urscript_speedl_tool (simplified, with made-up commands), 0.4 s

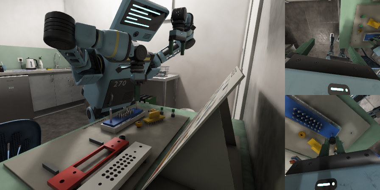R -24 180 718, 1 100 0, -25 0 97, 21. L 204 -40 939, 0 100 0, -71 0 -70, 110. Base. Camera 282, 0 23 97, 100 -2 0

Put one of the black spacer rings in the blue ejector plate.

right: speedl(in_tool([0.000, 0.003, 0.014, 0.00, 0.00, 0.00]), a=5)
right: rq_move(255)
left: speedl(in_tool([0.000, 0.000, 0.000, 0.00, 0.00, 0.00]), a=5)
left: rq_move(0)
set_base([0.000, 0.000, 0.000])
